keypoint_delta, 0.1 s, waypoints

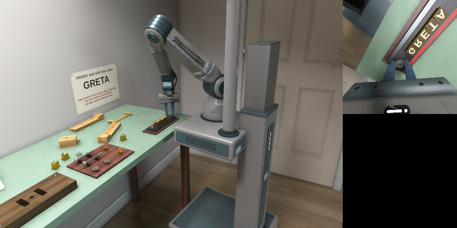R -31 508 1345, 0 100 0, -99 0 -17, 23. Base. Camera 545, -1 35 94, 100 4 0

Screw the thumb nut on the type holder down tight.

R501499500511501502488501498 B500500500
